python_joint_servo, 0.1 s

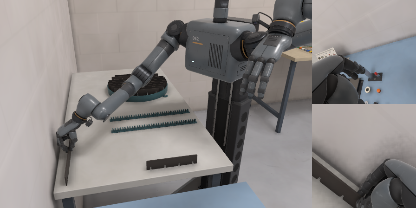R joints 42 17 -28 53 2 -64 60, 740 -242 44, 1 0 -100, 87 -49 1, 0, tips 17 39 123, 24 54 125, 6 54 124, -13 40 60. L joints 69 126 -56 106 -68 64 -171, 470 415 454, 0 1 -100, -100 -9 -1, 96, tips 17 13 122, 29 -106 123, 6 -107 125, -18 -107 121. Torso joints 751. Base. Camera 1126 717 725, -62 -65 -44, -73 69 0
right.servo_j([0.734, 0.298, -0.482, 0.930, 0.038, -1.110, 1.046])
right.gripper.move(0.000)
right.move_thumb(0.017, 0.039, 0.123)
right.move_index(0.024, 0.054, 0.125)
right.move_middle(0.006, 0.054, 0.124)
right.move_ring(-0.013, 0.040, 0.060)
left.servo_j([1.204, 2.192, -0.986, 1.845, -1.195, 1.111, -2.979])
left.gripper.move(0.096)
left.move_thumb(0.017, 0.013, 0.122)
left.move_index(0.029, -0.106, 0.123)
left.move_middle(0.006, -0.107, 0.125)
left.move_ring(-0.018, -0.107, 0.121)
torso.move(0.751)
base.move(0.000, 0.000, 0.000)

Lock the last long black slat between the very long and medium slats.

right.servo_j([0.736, 0.308, -0.494, 0.941, 0.052, -1.119, 1.050])
right.move_thumb(0.020, 0.064, 0.111)
right.move_index(0.023, 0.039, 0.118)
right.move_middle(0.006, 0.042, 0.118)
right.move_ring(-0.013, 0.041, 0.057)
left.servo_j([1.205, 2.194, -0.986, 1.846, -1.194, 1.112, -2.979])
